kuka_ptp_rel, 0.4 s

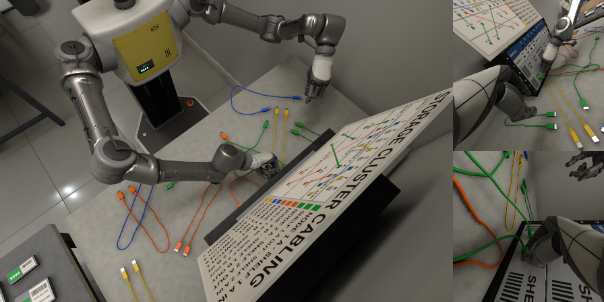R joints 89 34 -110 83 -14 -13 65, 752 74 66, 73 6 -68, -1 100 7, 3, tips 16 38 135, 17 65 137, 7 49 68, -11 47 60. L joints 30 53 6 112 84 -85 -11, 621 350 192, 13 -22 -97, -66 71 -25, 14, tips 15 -29 134, 16 -73 135, 7 -47 80, -11 -44 71. Torso joints 597. Base. Camera 830 -220 941, -29 24 -93, 65 76 -1

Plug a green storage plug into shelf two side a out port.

R: PTP_REL {A1 -0.35, A2 0.19, A3 0.34, A4 -0.40, A5 -0.17, A6 0.53, A7 -0.23}
R: GRIP(0.0)
L: PTP_REL {A1 0.07, A2 -0.03, A3 -0.07, A4 -0.11, A5 -0.03, A6 0.00, A7 -0.04}
L: GRIP(14.6)
